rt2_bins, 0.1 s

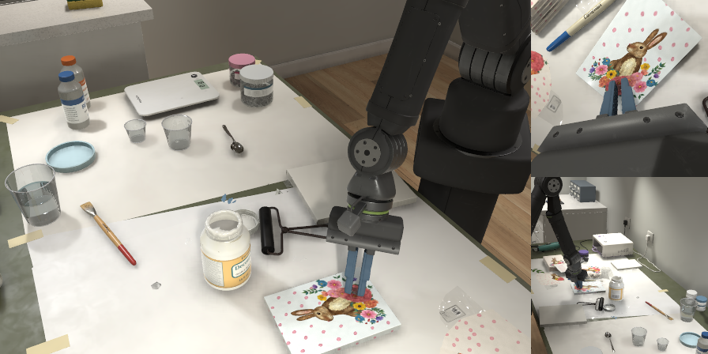R 435 -173 30, 41 2 -91, 5 -100 0, 9. Camera 988 -148 667, -75 -24 -61, -30 95 0

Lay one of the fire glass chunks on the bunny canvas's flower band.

0 128 128 128 128 128 128 201
